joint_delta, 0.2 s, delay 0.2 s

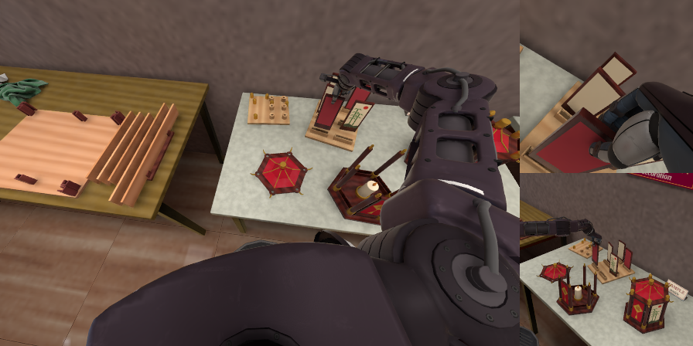R joints 87 51 -109 60 65 -47 62, 622 -427 219, 0 0 -100, 82 -58 0, 6, tips 13 29 105, 20 47 106, 6 47 106, -8 35 48, -18 35 44. Torso joints 750. Base. Camera 114 -17 692, 46 -10 -88, -21 -98 0

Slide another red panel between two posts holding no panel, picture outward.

R503501502501502497497494t501507498i499496499m500497499r500499500l500500501 B500500500
